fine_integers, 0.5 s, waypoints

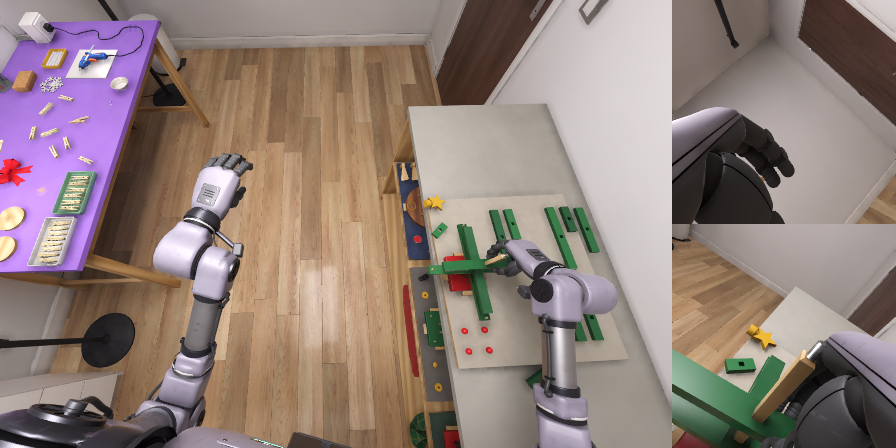R 476 -368 168, -1 12 -99, 96 28 2, 20, tips 15 27 124, 22 62 125, 5 62 126, -12 43 56, -28 40 51. L 478 295 345, 69 8 -72, -73 12 -67, 42, tips 15 -18 124, 23 -76 125, 5 -75 125, -13 -76 122, -34 -76 109. Base. Head 13 69. Camera 214 13 882, 35 8 -93, 23 -97 0
47636,-36822,16774,-18286,-24502,-1297,2032,1489,2705,12418,2181,6226,12503,500,6249,12575,-1181,4316,5556,-2773,4003,5050,47780,29497,34468,-16587,18189,-5729,4232,1524,-1815,12418,2307,-7561,12524,500,-7533,12509,-1339,-7626,12177,-3424,-7648,10945,0,0,0,2327,12000

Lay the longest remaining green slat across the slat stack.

47690,-36736,12779,-18327,-24516,-1286,501,1843,5521,11513,2079,4801,12010,500,4751,11879,-1158,4254,5566,-2748,3996,5066,47777,29500,34446,-16584,18193,-5738,4225,1531,-1801,12418,2295,-7525,12520,500,-7477,12530,-1373,-7605,12175,-3441,-7628,10946,2,0,1,2327,12000
